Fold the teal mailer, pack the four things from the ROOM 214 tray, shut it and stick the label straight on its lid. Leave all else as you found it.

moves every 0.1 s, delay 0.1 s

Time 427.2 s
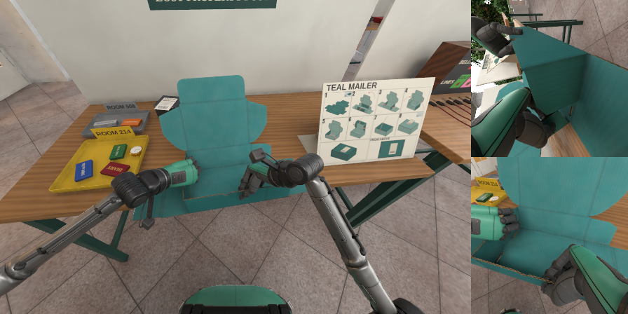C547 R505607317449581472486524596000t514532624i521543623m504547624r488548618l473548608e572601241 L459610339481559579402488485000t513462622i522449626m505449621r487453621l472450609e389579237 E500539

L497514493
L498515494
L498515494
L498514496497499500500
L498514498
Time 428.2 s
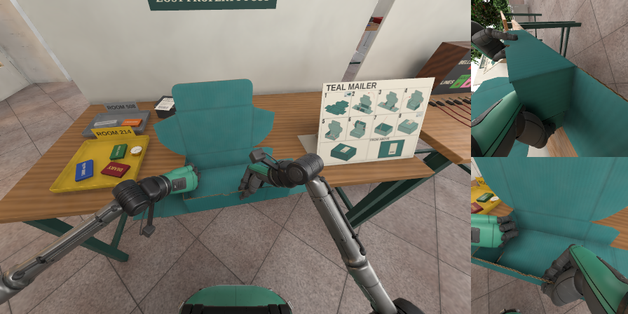C547 R505607317449581473486523596000t514532623i521543623m504547624r488548618l473548608e572601241 L459614336480560578402487485000t513462622i522449626m505449621r487452621l472450609e389579234 E500539

hold
R499500498500502500500 L497510499498500501500
R499500495 L498509498498501501500
R499501494499503500500 L498508499498502500500
R499500495499504500500 L498508500498503500500
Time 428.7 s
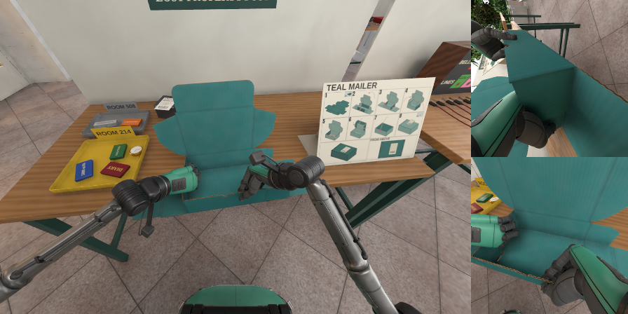C547 R505607315448581474487523596000t514533623i521544623m504547624r489549618l473548609e572601239 L459615335481560577402487486000t513462622i522449626m505449621r487452621l472450609e389578234 E500539

R499500496499504500500 L498508500498503501500
R499500498499503499500r500499499l501497499 L498508501
R500500499 L498508501499501500500
hold
R501500501500501500500
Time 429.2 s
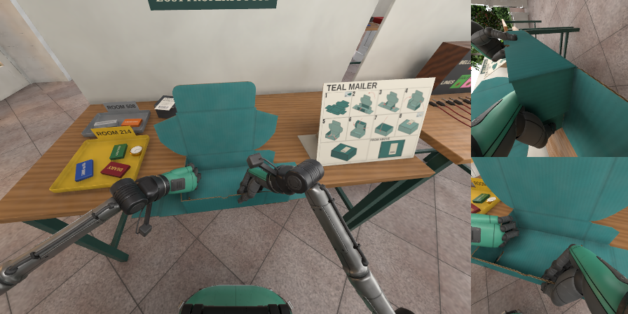C547 R504607314448582475491523597000t514533623i521544623m504548624r489549618l473549609e572602237 L459615335484560578401487490000t513462622i522449626m505449621r487452621l472450609e387576235 E500539

hold
hold
R501500501499501500500t506525490i498484491m500496498r500499500l500497499 L498509500500499501500
Rt502509498i499495498m500499500l500499500 L498509499501500501500
R502500499t500499500i500501500m500501500r500501500l500501500 L498509499501500501500
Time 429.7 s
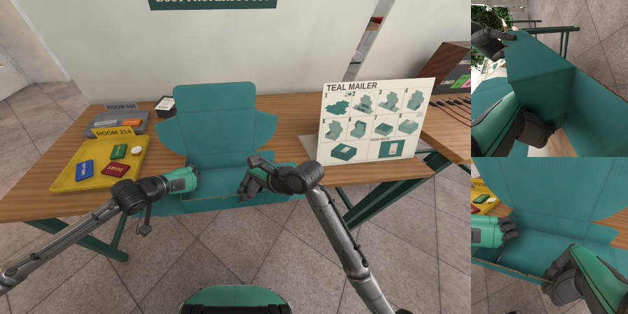C547 R504607314447582476491523597000t514532623i520544623m504548624r489549618l473548609e572602237 L459615335484559579401487490000t513462622i522449626m505449621r487452621l472450609e387576235 E500539

R502500496t500499500m500501500l499502500
R502501494t500499499i500501500m500502499r500502500l499502500
R505501495t500498500i500502501m500502500r500503500l500502500
R519501499503499499500t500495500i500506500m500508500r500506501l499508500
R534501504506499499500t501491501i501522500m500515501r500511502l499513500
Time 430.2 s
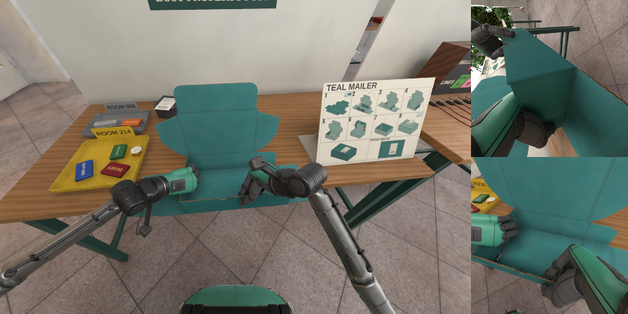C547 R506607312447582477492523597005t514530623i521548625m504551625r489552618l473552609e572602235 L459615335484559579401487490000t513462622i522449626m505449621r487452621l472450609e387576235 E500539

R542500507508499499500t501487500i501527498m500519500r499516503l499516500
R543500509508499499500t501485500i500525499m500516500r499519502l500517501
R543501509508498499500t500488500i500515501m500515500l499514501
R543501508508498499500t500494501i500506502r500511500l500513500e519492482
R543501508508499499500t500500501
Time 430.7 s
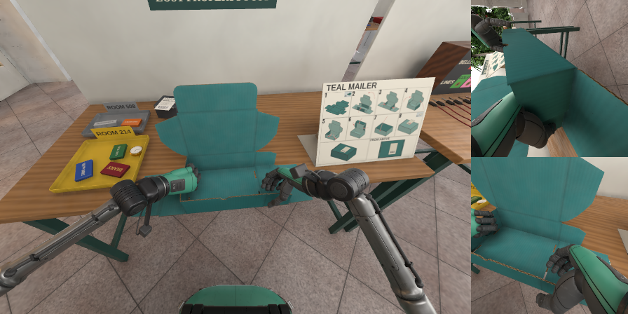C547 R528608316449585487490508599052t515511624i521579625m504577625r488575621l472576610e585598226 L459615335484559579401487490000t513462622i522449626m505449621r487452621l472450609e387576235 E500539

R539501508507499499500t500503500r500503500l501504499
R525501506505500499500t500503500
Rt500502500
hold
hold
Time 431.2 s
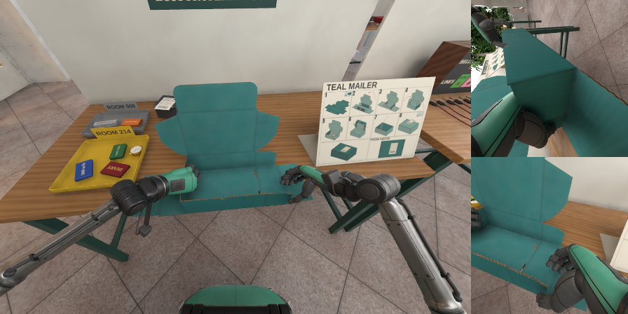C547 R541608318450587495489499599051t515514625i521580626m504580625r488580621l473582609e590595220 L459614335484559579401487490000t513462622i522449626m505449621r487452621l472450609e387576235 E500539

hold
R495500516500501496500 L498509498
R490500530500502491500 L498509497502499501500
R483500533501502489500
R478500527501501488500
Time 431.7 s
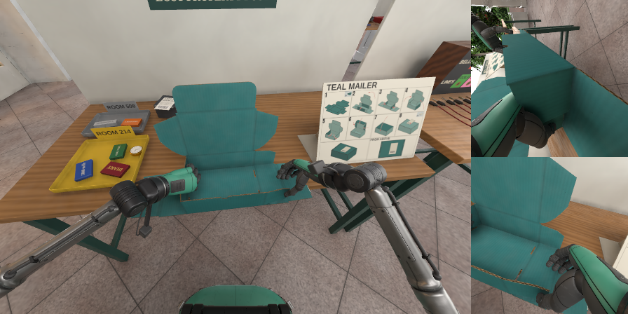C547 R539608326457590496491500600051t515513625i521579626m504580625r488580621l473582609e590595227 L459614335484558580401487490000t513462622i522449626m505449621r487452621l472450609e387576234 E500539

R473499520500500488500
R470499516499500488500t501502500
R467501511497500487500t502502500
R465501506495499487500
R465502500494499488500
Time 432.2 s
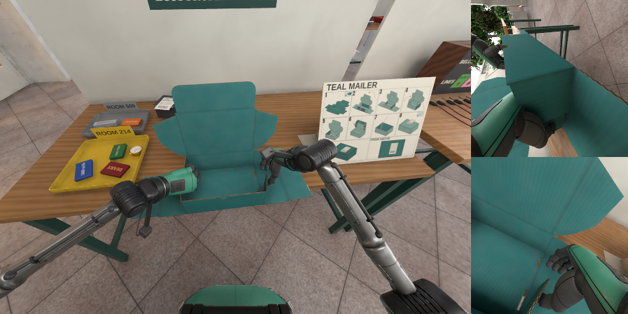C547 R525608335478597493491506599050t514515625i521579626m504580625r488580621l473582609e582596247 L459614335483558579401487489000t513462622i522449626m505449621r487452621l472450609e387577234 E500539

R467502496493499491500t503501500
R469502490493500493500
R472502485493500495500t503500499
R477502479493499496500
R482501477494499496500e492499504
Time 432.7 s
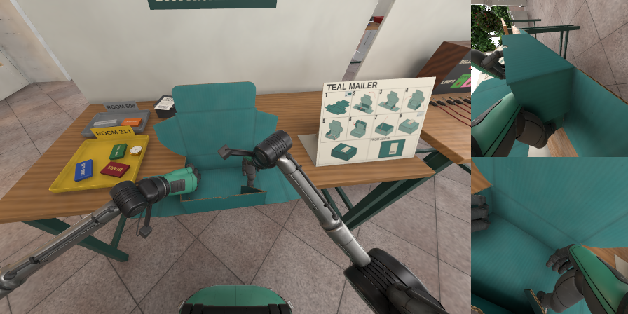C547 R510609329492598480492520598049t516516624i521579626m504580625r488580621l473582609e569595259 L459614335483558579401487489000t513462622i522449626m505449621r487452621l472450609e387577234 E500539

R489501485t500498500e498498503
R498501497e504497503
R513500516503500503500e516495503
R527498531508501506500t500498501
R540497532510501508500t499498501
